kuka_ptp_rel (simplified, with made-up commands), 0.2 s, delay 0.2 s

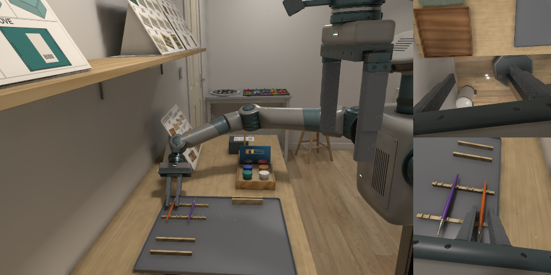R joints 88 37 -106 57 -34 62 -85, 766 -217 26, 6 71 -71, 100 -8 0, 25. L joints 165 55 -122 100 134 -115 43, 395 395 477, 0 0 -100, 0 -100 0, 128. Torso joints 605. Base. Camera 594 861 627, 3 -95 -30, -100 -2 -4

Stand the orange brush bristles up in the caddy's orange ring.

R: PTP_REL {A1 0.03, A2 0.03, A3 -0.09, A4 0.18, A5 -0.25, A6 -0.31, A7 -0.11}
R: GRIP(0.3)
